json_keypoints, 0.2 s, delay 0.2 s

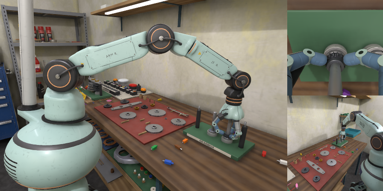R 401 -516 851, 0 0 -100, 70 71 0, 31, tips 0 -23 133, 20 12 134, -20 11 134. Base. Camera -362 -630 1246, 76 58 -30, 61 -79 1
{"arm": {"points": [400.4, -515.9, 971.1, 382.9, -534.3, 851.1, 418.6, -498.3, 851.1], "thumb": [0.0, -23.3, 133.4], "index": [20.3, 11.8, 133.6], "middle": [-20.4, 11.4, 133.7]}, "base": [0.0, 0.0, 0.000]}

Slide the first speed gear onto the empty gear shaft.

{"arm": {"points": [400.4, -515.3, 998.4, 382.2, -534.6, 878.4, 419.3, -497.2, 878.3], "thumb": [0.0, -24.7, 132.4], "index": [21.1, 12.2, 132.6], "middle": [-21.1, 12.4, 132.8]}, "base": [-0.1, -0.1, 0.000]}
